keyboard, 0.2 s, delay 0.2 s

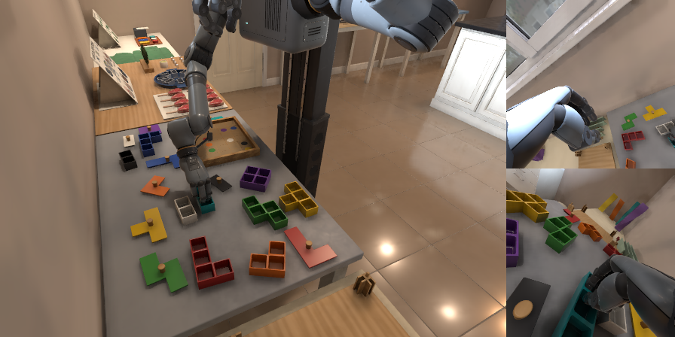R -158 643 698, 4 100 -7, 42 -8 -90, 0, tips 16 39 124, 24 56 124, 6 55 125, -13 40 59. L -52 103 526, 0 100 0, 77 0 63, 16, tips 17 -29 124, 25 -62 125, 6 -62 124, -13 -40 66. Base. Camera 674, 0 61 80, 100 0 0

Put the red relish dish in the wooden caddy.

R> r20 L> a4 f40 s9 e2 x1
